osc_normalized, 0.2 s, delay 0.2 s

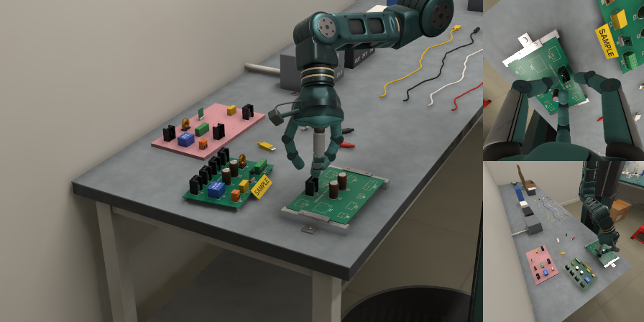R 251 278 80, 4 1 -100, 32 -95 1, 26, tips 0 -18 152, 25 14 153, -16 9 152. Base. Camera -13 1522 763, 27 -84 -47, -96 -29 -4

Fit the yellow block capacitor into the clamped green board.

[0.182, -0.137, 0.030, 0.072, -0.229, 0.512, 0.64, 0.000, 0.000, 0.000, 0.000, 0.000, 0.000, 0.000, 0.000, 0.000, 0.000, 0.000, 0.000]
